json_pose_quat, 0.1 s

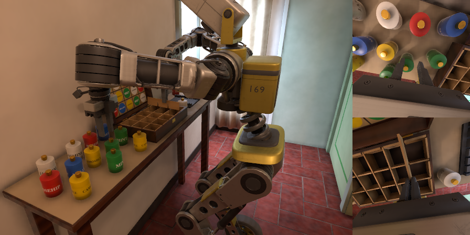R 369 -99 97, 4 0 -100, -2 -100 0, 3. L 405 277 96, 0 0 -100, -1 -100 0, 34. Base. Camera -134 808 436, 41 -83 -39, -90 -43 -3
{"right": {"position": [0.369, -0.099, 0.097], "rotation": [0.000, 1.000, -0.009, 0.021], "gripper": 0.003}, "left": {"position": [0.405, 0.277, 0.096], "rotation": [0.001, 1.000, -0.005, 0.001], "gripper": 0.034}, "base": [0.000, 0.000, 0.000]}

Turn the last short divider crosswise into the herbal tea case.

{"right": {"position": [0.367, -0.099, 0.095], "rotation": [0.000, 1.000, -0.007, 0.023], "gripper": 0.000}, "left": {"position": [0.400, 0.279, 0.096]}}
